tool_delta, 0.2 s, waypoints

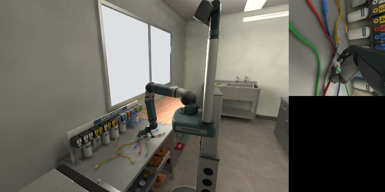R -44 761 1258, 3 84 54, -100 0 6, 16, tips 17 25 106, 17 68 108, 6 43 74. Base. Camera 768, -1 25 97, 100 4 0

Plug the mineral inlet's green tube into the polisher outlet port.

R496498493497491494501t500500501i500500500m500500500 B500500500
